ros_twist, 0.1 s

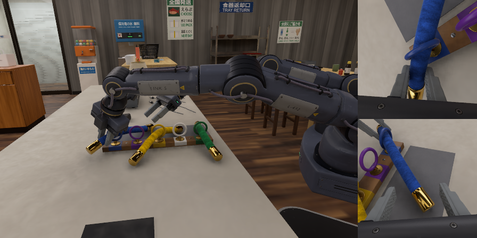R 706 268 68, 40 72 -57, 87 -49 0, 68. L 728 484 53, 50 -8 -86, -87 -2 -50, 23. Camera 184 909 341, 49 -80 -33, -86 -52 -2

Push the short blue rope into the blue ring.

right_twist: {linear: {x: 0.007, y: 0.007, z: -0.017}, angular: {x: 0.08, y: -0.10, z: 0.09}}
right_gripper: {position: 0.068}
left_twist: {linear: {x: 0.000, y: 0.000, z: 0.000}, angular: {x: 0.00, y: 0.00, z: 0.00}}
left_gripper: {position: 0.000}
